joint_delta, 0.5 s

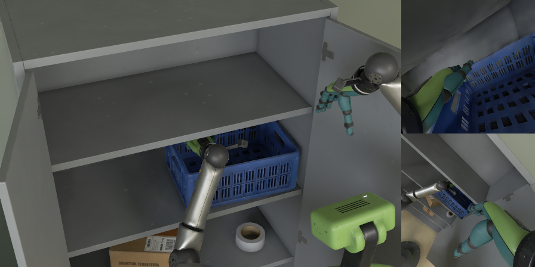R joints 162 7 -87 47 123 -110 34, 320 -1 530, 0 0 -100, 93 36 0, 96, tips 15 -12 123, 21 106 124, 4 106 125, -13 107 122, -28 104 102. L joints 68 29 -24 94 19 -89 37, 703 286 165, 48 0 -88, -84 -30 -46, 0, tips 65 -96 80, 23 -80 105, 4 -84 111, -13 -78 106, -32 -69 91. Camera -862 481 1357, 81 -10 -58, -12 -99 0

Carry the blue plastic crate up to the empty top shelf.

L437529519535502530507500i500500500m500500500r500500501l500500500
